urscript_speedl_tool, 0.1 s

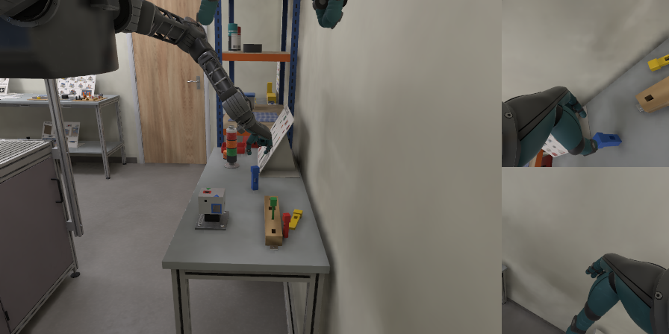R 15 -31 352, 0 100 0, 100 0 -3, 96, tips 15 -12 123, 21 106 124, 4 106 125, -13 107 122. L 32 373 1195, -13 91 39, -96 -2 -27, 31, tips 15 -15 124, 15 -78 125, 6 -44 74, -10 -40 66. Base. Camera 557, 0 34 94, 100 -1 0

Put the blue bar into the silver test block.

speedl(in_tool([0.000, 0.000, 0.000, 0.00, 0.00, 0.00]), a=5) # right
rq_move(0) # right
set_thumb([0.000, 0.000, 0.000]) # right
set_index([0.000, 0.000, 0.000]) # right
set_middle([0.000, 0.000, 0.000]) # right
set_ring([0.000, 0.000, 0.000]) # right
speedl(in_tool([-0.064, -0.043, 0.195, 0.02, -0.24, -0.19]), a=5) # left
rq_move(172) # left
set_thumb([0.000, 0.000, 0.000]) # left
set_index([0.000, 0.000, 0.000]) # left
set_middle([0.000, 0.000, 0.000]) # left
set_ring([0.000, 0.000, 0.000]) # left
set_base([0.000, 0.000, 0.00])
